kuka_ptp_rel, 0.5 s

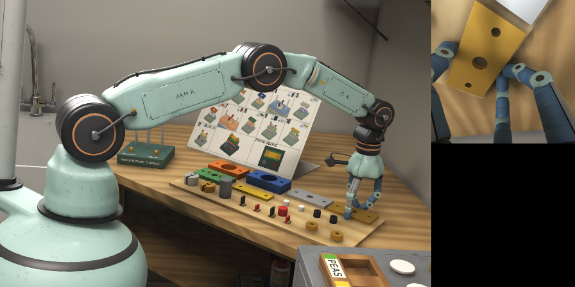R joints 30 59 49 4 64 -31, 575 -338 25, 1 -1 -100, 100 0 1, 42, tips 0 -71 147, 7 3 147, -7 3 147. Torso joints 275. Base. Camera -626 -762 558, 76 57 -31, 62 -78 7

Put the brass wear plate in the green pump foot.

PTP_REL {A1 -0.01, A2 0.03, A3 0.09, A4 0.00, A5 -0.10, A6 0.00}
GRIP(23.2)
SET_thumb({thumb_x 0.0, thumb_y 12.0, thumb_z 0.0})
SET_index({index_x -2.2, index_y -1.2, index_z -0.4})
SET_middle({middle_x 2.2, middle_y -0.9, middle_z -0.2})
